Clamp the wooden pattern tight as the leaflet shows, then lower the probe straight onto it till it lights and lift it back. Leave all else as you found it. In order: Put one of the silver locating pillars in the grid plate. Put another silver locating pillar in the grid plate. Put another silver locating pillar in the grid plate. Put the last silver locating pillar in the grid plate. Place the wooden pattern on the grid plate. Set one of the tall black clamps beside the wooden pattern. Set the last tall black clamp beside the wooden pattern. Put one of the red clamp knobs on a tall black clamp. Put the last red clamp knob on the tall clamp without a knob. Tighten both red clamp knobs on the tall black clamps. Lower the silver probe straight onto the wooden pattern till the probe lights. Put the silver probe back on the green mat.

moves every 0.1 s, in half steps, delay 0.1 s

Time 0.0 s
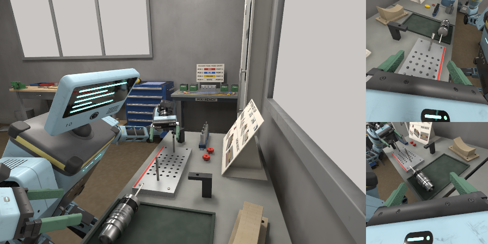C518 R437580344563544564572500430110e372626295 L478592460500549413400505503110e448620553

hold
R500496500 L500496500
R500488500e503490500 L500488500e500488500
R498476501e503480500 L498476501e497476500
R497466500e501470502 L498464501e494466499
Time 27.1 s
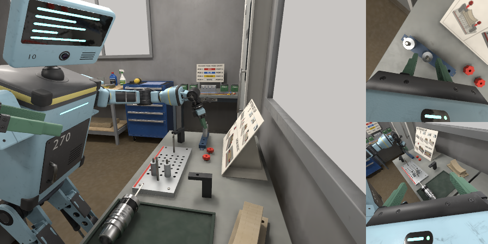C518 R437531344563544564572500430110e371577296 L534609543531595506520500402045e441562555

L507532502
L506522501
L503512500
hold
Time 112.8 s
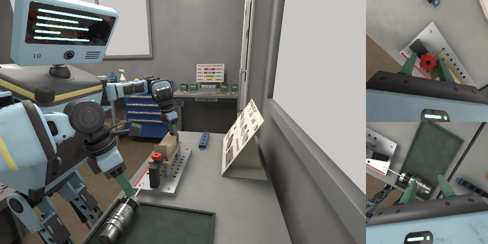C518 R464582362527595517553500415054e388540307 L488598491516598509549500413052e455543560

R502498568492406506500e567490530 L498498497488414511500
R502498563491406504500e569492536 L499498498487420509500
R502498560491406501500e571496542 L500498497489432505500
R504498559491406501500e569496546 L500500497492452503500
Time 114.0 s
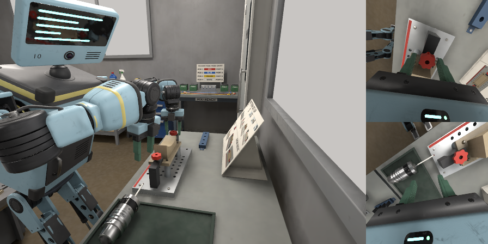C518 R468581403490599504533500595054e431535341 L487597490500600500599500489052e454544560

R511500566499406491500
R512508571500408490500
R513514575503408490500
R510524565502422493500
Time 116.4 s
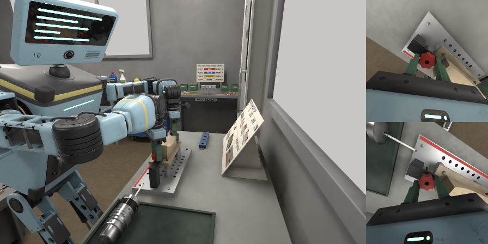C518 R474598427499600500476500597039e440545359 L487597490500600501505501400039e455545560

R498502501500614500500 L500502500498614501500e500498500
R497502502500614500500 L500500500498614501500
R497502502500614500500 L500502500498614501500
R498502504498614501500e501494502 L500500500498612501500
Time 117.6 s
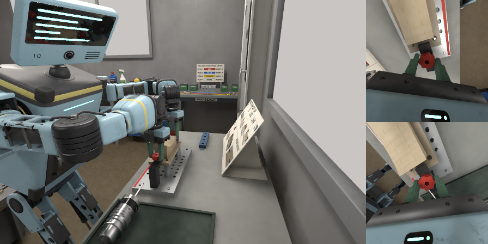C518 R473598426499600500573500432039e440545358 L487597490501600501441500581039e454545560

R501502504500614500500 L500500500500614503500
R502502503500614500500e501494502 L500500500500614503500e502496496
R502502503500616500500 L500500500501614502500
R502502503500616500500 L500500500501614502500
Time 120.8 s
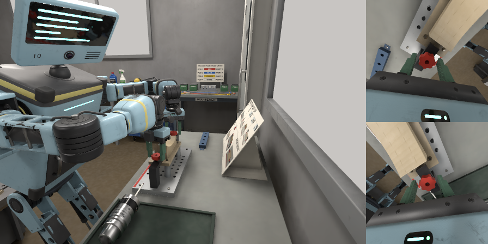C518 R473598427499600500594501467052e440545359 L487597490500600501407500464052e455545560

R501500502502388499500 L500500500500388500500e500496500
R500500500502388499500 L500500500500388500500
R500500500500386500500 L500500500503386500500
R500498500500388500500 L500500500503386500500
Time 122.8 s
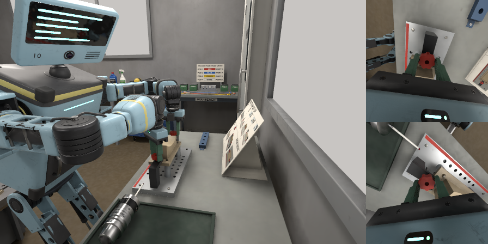C518 R474598427499600500449500586038e440545358 L487598490500600501594501467038e455545560

R498500501500614500500 L500500500498612501500
R498500501500616500500 L500500500498614501500
R500500503500614500500 L500500500498612501500e500496500
R500500503500614500500e501494502 L500500500498614501500
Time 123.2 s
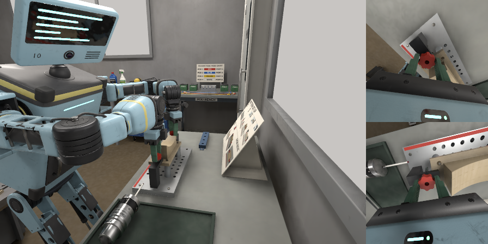C518 R474598427499600500541500591038e440546358 L487598490500600501528501404038e455545560

R500500503500614500500 L500500500498612501500
R500500503500616500500 L500500500498614501500
R500500503500616500500 L500500500498614501500
R500500503500614500500 L500500500498612501500e500496500
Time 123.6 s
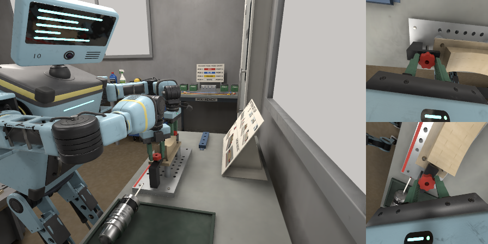C518 R474598426499600500592500539038e440545358 L487598490500600502455502411038e455545560

R500500503500614500500 L500500500498612501500
R501500504500614500500 L500500500497612502500
R501500504500614500500e500494503 L500500500498612504500
R501500504500616500500 L500500500500614503500
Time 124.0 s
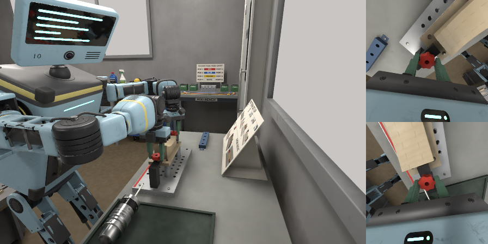C518 R473598426499600500585500447038e440545358 L487598490501600501401501485038e455545560

R501500504500614500500 L500500500500614503500
R501500504500614500500 L500500500500614503500e502498499
R502500503500614500500 L500500500500612503500
R502500503500616500500 L500500500500612503500
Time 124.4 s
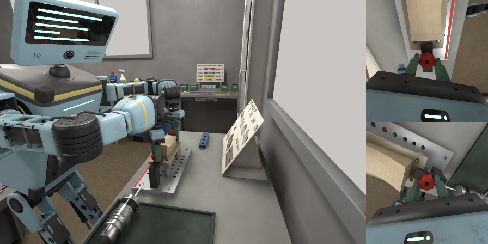C518 R473598427499600500527500404038e440545358 L487598490501600501418500557038e455545560

R502500503500614500500e501492502 L500500500500612503500
R502500503500614500500 L500500500500614503500e502496499
R501500502500614500500 L500500500500614503500
R501500502500616500500 L500500500501614502500
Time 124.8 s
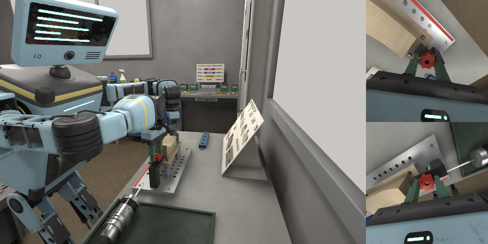C518 R473598427499600500445500416038e440544358 L487598490500600501488499599038e455545560

R501500502500616500500 L500500500500614500500
R501500502500612500500 L500500500500612500500e500496500
R501500502500580500500 L500500500500580500500
R501500502500534500500 L500500500500534500500
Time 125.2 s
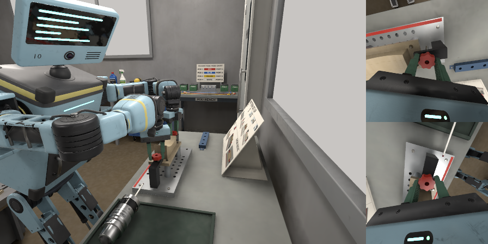C518 R473599427499600500401499483038e440544358 L487598490500600501564499576038e455545560

R501500502500508500500
hold
R501500502500500500514 L500500500500500500514
L500500500500500500513
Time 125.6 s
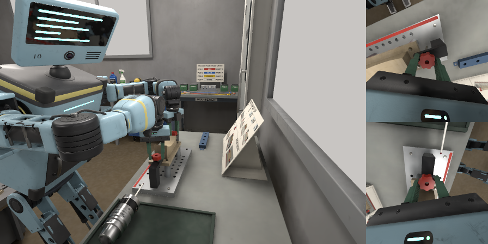C518 R474599427499600500400499492047e440544358 L487598490500600501570499571039e455545560

R500500500
hold
R499500498500498500500 L500500500500498500500
R500500500500466500500 L500500500500466500500
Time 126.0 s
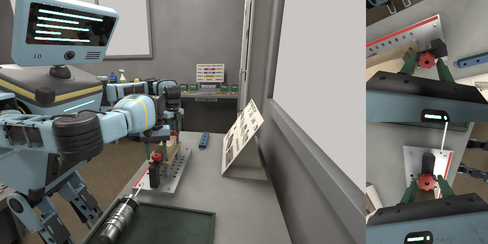C518 R474599427499600500400499491052e440544358 L487598490500600501570499572051e455545560

R500500500500420500500 L500500500500420500500
R500500500500394500500 L500500500501394502500
R500500500500388500500 L500500500500388500500e498496501
R500500500500386500500 L500500500500388500500
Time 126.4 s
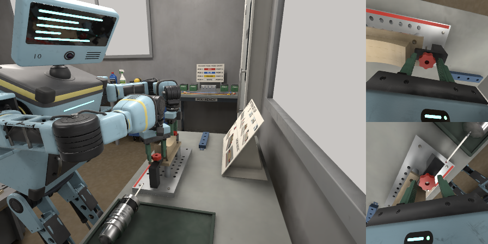C518 R474598427499600500430500429052e440544359 L487598490500600501506499600051e455545560

R500500500500386500500 L500500500500388500500
R499502498500388500500 L500502500501388502500
R500500500500388500500 L500500500502386499500e500496500
R500500500500388500500 L500500500502386499500
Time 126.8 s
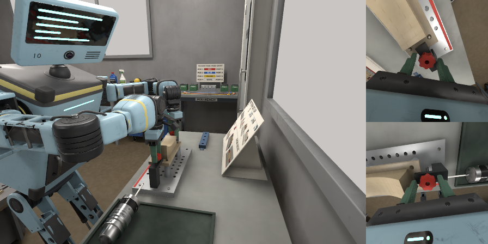C518 R473598427499600500497500400052e440544359 L487598490499600501437499578051e455546560

R500500500500386500500 L500498500500386500500
R500500500500388500500 L500500500500388500500
R500500500503386500500 L500500500502388499500e500496500
R500500500501388502500 L500500500502388499500
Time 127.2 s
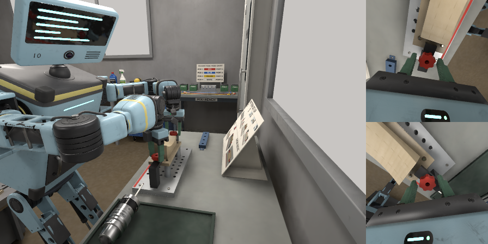C518 R473599427499600500580501440052e440545359 L487598490500600501400500493051e455545560

R500500500500386500500 L500500500500386500500
R500500500502386499500 L500500500500386500500
R500500500502388499500 L500500500500388500500e500494500
R500500500500388500500 L500500500500388500500
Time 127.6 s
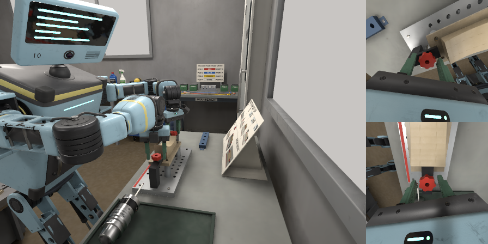C518 R473599427499600500599501511052e440545358 L487598490500600501432500427051e455545560

R500498500500386500500 L500500500502386499500
R501498502500388500500 L500500500501388502500
R500500500500388500500 L500500500501388502500
R500502500500386500500 L500500500502386499500e500494500
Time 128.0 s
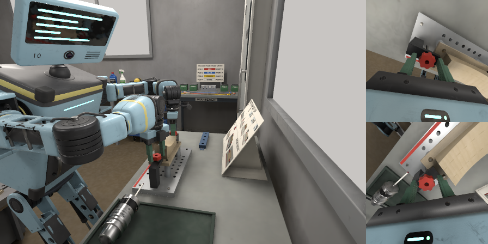C518 R474598427499600500548500588052e440546359 L487598490499600501521501402051e455545560

R500500500500388500500 L500500500502388499500
R500500500500388500500 L500500500500388500500
R500500500500386500500 L500500500500386500500
R500500500500386500500 L500500500500386500500e500496500
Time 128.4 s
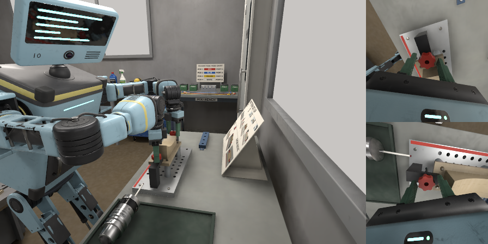C518 R473598427499600500476500597052e440546359 L487598490500600501582501442051e455545560

R500500500500414500460 L500500500501412502460
R500500500500458500460 L500500500501458502460
R500500500500490500460 L500500500500490500460
R498500501500500500490 L500500500500500500490
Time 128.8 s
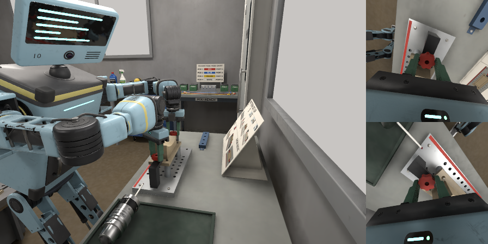C518 R474599427499600500432499573038e440546359 L487598490499600501599501490038e455544560

R498500501500526500490e500492500 L500500500500526500490
R498500501500570500490 L500500500499572498490
R498500501500602500500 L500500500500604500500
R498500501500614500500 L500500500498612501500
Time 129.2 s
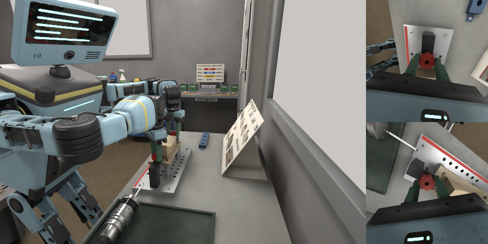C518 R474599427499600500470500595038e440545358 L487598490499600502584501446038e455545560

R498500501500616500500 L500500500497612500500e498496501
R498500501500614500500 L500500500497612500500
R498500501500614500500 L500500500498612501500
R498500504500614500500 L500500500498614501500
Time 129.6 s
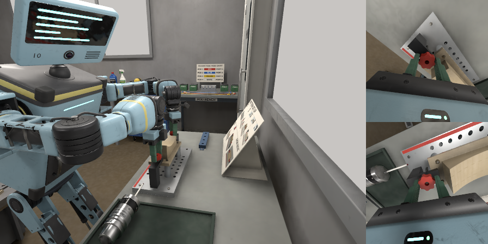C518 R474599426499600500552500585038e440545358 L487598490500600502516502401038e455545559

R498500504500614500500 L500500500497614500500e498498504
R498500504500614500500e501494502 L500500500497612502500
R498500504500614500500 L500500500497612502500
R500500503501616502500 L500500500497614502500
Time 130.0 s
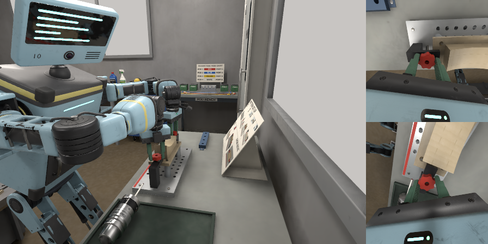C518 R474599426500600500598500517038e440545358 L487598490500600502436502423038e455545559

R500500503501616502500 L500500500497614502500
R501500504500614500500 L500500500497614502500e498498501
R501500504500614500500 L500500500498612504500
R501500504500616500500 L500500500498612504500
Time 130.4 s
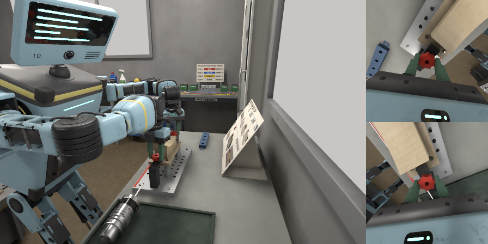C518 R473599426499600500578500437038e440545358 L487598490501600502400501498038e455545560

R501500504500616500500 L500500500498614504500
R501500504500614500500 L500500500500614503500e502498499
R502500503500614500500e501494502 L500500500500612503500
R502500503500614500500 L500500500500612503500
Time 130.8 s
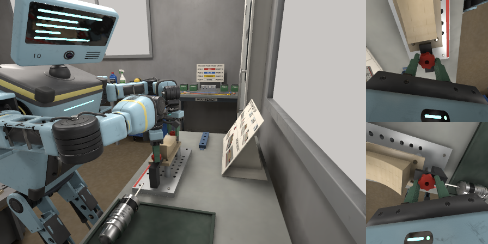C518 R473599427499600500515500401038e440545358 L487598490501600501425500566038e454545560

R502500503500616500500 L500500500501614502500
R501500502500616500500 L500500500501614502500
R501500502500616500500 L500500500501614502500e502496496
R501500502500616500500 L500500500501614502500
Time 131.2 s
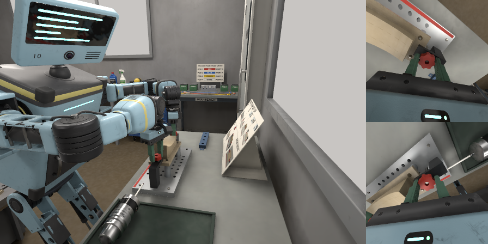C518 R473599427499600500435500424038e440544358 L487598490500600500501500600038e454546560

R501500502500614500500 L500500500501614502500
R501500502500596500500 L500500500501596502500
R501500502500552500500 L500500500500552500500
hold
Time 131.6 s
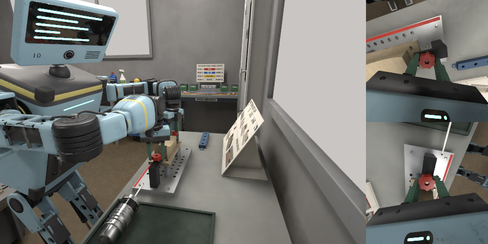C518 R473599427499600500401499489038e440544358 L487598490500600501568500573038e454546560

hold
R500500500500500500514 L500500500500500500514
hold
R500500500
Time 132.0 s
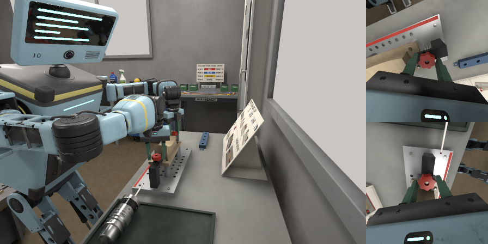C518 R473599427499600500400499491052e440544358 L487598490500600501570500572051e454546560

hold
R500500500500496500500 L500500500500496500500
R500500500500462500500 L500500500500462500500
R500500500500416500500 L500500500501418502500e502494499
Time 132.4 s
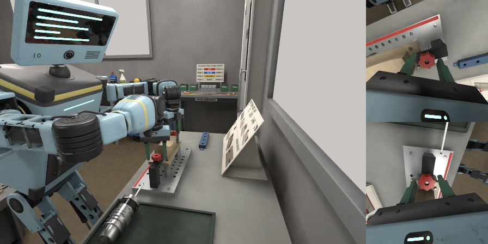C518 R473599427499600500401499487052e440544359 L487598490500600501566500575052e455546560

R500500500500392500500 L500500500501394502500
R500500500500388500500 L500500500502388499500
R500500500500388500500 L500500500502386499500
R500500500500386500500 L500500500500386500500e500496500
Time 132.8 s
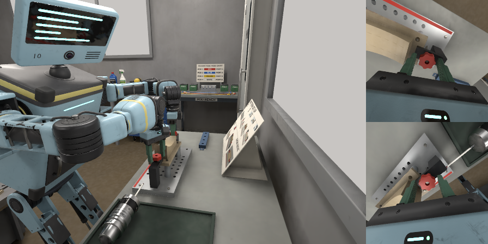C518 R473599427499600500449500414052e440545359 L487598490500600501483499599052e455546560

R500500500500386500500e499494498 L500500500500386500500
R500500500500388500500 L500500500502388499500
R500500500500388500500 L500500500502388499500
R500502500500388500500 L500500500500388500500
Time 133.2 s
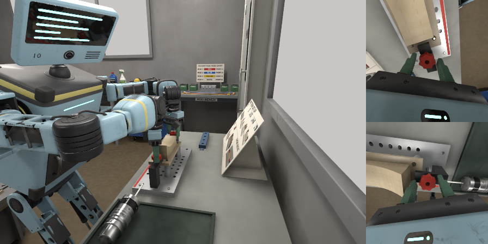C518 R473599427499600500521500402052e440544359 L487598490500600501421499561052e455545560

R500500500502386499500 L500500500500386500500
R500500500501388502500 L500500500500388500500e500496500
R500500500501388502500 L500500500502388499500
R500498500500388500500 L500498500502388499500
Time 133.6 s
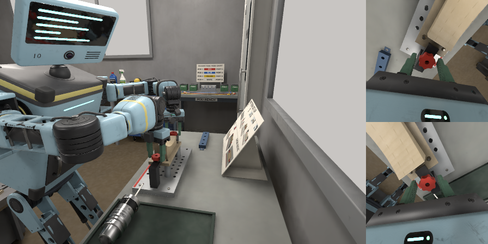C518 R473599427499600500592501460052e440545359 L487598490500600501405500470052e455545560

R500498500502386499500 L500500500500386500500
R500500500502386499500 L500500500500388500500e500496500
R500500500500386500500 L500500500500386500500
R500500500500388500500 L500500500502386499500
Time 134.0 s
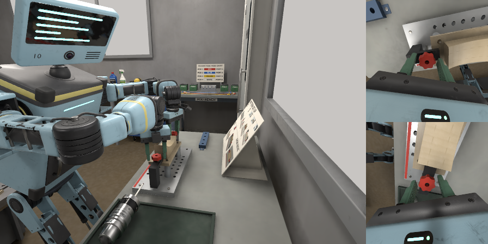C518 R473599427499600500590501544052e440546358 L487598490500600501460500408052e455545560

R500500500500388500500 L500500500503386500500
R500500500500388500500 L500500500501388502500e500496500
R500500500500386500500 L500500500500388500500
R500500500500386500500 L500500500502388499500
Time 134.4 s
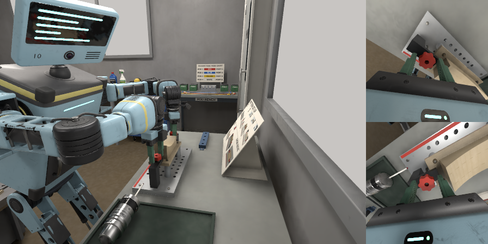C518 R473599427499600500526500597052e440546359 L487598490500600501543501410052e455545560

R500500500500388500500 L500502500500388500500
R500500500500386500500 L500500500500386500500e500496500
R500500500500386500460 L500500500502386499460
R500500500500418500460 L500500500502416499460
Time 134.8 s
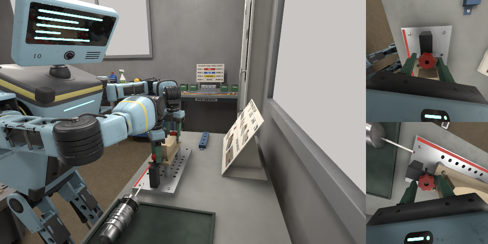C518 R473599427499600500445499583052e440546358 L487598490500600501596500472045e455545560

R502500499500462500460 L500500500500462500460
R500500503500490500461 L500500500498492501490
L500500500500500500490
R498500501500530500500e500492500 L500500500500530500490
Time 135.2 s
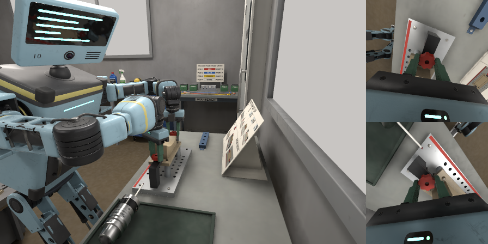C518 R474599427499600500431500573039e440546358 L487598490500600501599500489038e455545560

R498500501500576500500 L500500500498576501500
R498500501500606500500 L500500500498604501500
R500500503500614500500 L500500500498612501500e500496500
R500500503500614500500 L500500500498612501500
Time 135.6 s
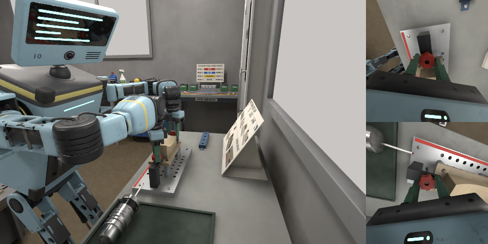C518 R474599427499600500483500598039e440545358 L487598490500600501577501436037e455545560

R500500503500614500500 L500500500498612501500
R500500503500614500500 L500500500500614503500
R500500503500614500500 L500500500500614503500e500498500
R500500503500614500500 L500500500500612503500
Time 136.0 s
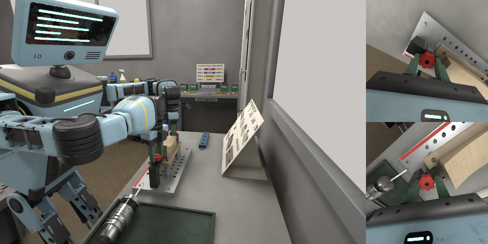C518 R474599427499600500563500578039e440546358 L487598490500600501502501400038e455545560

R500500503500614500500 L500500500500612503500
R500500503500614500500 L500500500500614503500
R500500503500616500500e501494502 L500500500500614503500e502496499
R500500503500614500500 L500500500500612503500
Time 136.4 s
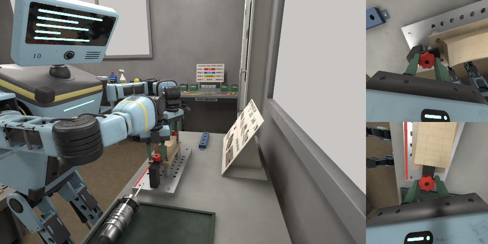C518 R474599426499600500600501493039e440545358 L487598490500600501420501441037e455545560

R500500503500614500500 L500500500500612503500
R500500503500614500500 L500500500500614503500
R500500503500616500500 L500500500500614503500e502496496
R500500503500614500500 L500500500500612503500
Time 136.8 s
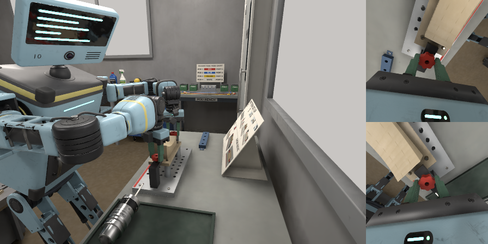C518 R473599427499600500569501428039e440545358 L487598490501600501401501511037e455546560

R500500503500614500500 L500500500500614503500
R501500502500614500500 L500500500500614503500
R501500502500616500500 L500500500500614503500e502498496
R501500502500614500500 L500500500500612503500
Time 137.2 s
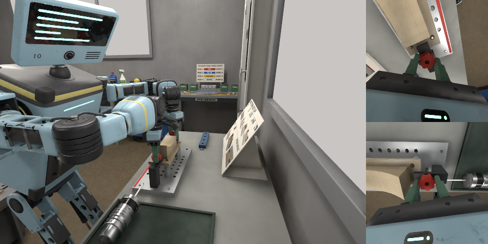C518 R473599427499600500490500400039e440545358 L487598490501600501443500582037e454546560

R501500502500612500500e501494502 L500500500501612502500
R501500502500612500500 L500500500501612502500
R501500502500614500500 L500500500501612502500e502496499
R501500502500614500500 L500500500501612502500
